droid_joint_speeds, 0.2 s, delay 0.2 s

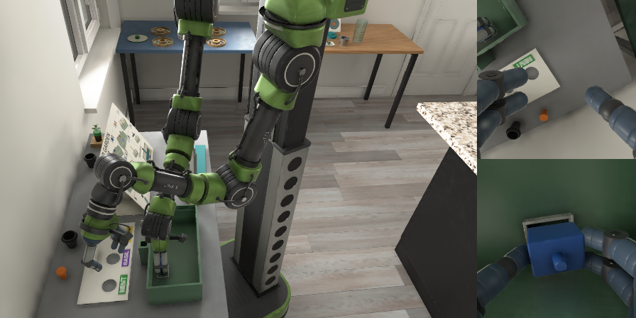R joints -48 22 48 -9 -98 -16, 391 110 836, 8 16 -99, 41 90 17, 39, tips 0 -29 145, 12 28 147, -12 28 147. L joints -5 11 113 -22 -89 -151, 558 220 1131, 0 0 -100, 87 50 0, 48, tips 0 33 145, 12 -32 147, -12 -32 147. Torso joints 816. Base. Camera 613 828 1916, -44 -63 -64, -85 53 6

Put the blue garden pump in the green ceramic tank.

[0.01, 0.10, -0.25, 0.00, 0.10, 0.00, 0.80, 0.000, 0.000, 0.000, 0.000, 0.000, 0.000, 0.000, 0.000, 0.000, 0.00, 0.00, 0.00, 0.00, 0.00, 0.00, 0.62, 0.000, 0.000, 0.000, 0.000, 0.000, 0.000, 0.000, 0.000, 0.000, 0.000, 0.000, 0.000, 0.00]
